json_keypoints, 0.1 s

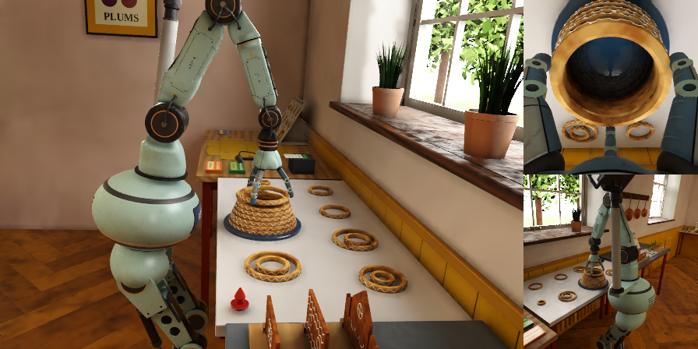R 290 -14 911, -1 1 -100, 50 87 0, 142, tips 0 -88 143, 76 43 144, -74 42 145. Base. Camera 134 -1335 1359, 10 96 -28, 99 -9 5
{"arm": {"points": [290.9, -14.5, 1031.0, 249.6, -84.0, 910.8, 330.5, 56.4, 911.1], "thumb": [0.0, -87.7, 143.3], "index": [76.4, 42.8, 143.9], "middle": [-74.4, 42.3, 145.0]}, "base": [0.0, 0.0, 0.000]}

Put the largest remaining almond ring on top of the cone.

{"arm": {"points": [289.7, -15.7, 1020.0, 248.7, -85.1, 899.7, 329.5, 55.5, 900.3], "thumb": [1.0, -73.8, 148.3], "index": [59.4, 31.8, 150.9], "middle": [-59.1, 33.3, 151.0]}, "base": [-0.1, -0.2, 0.000]}
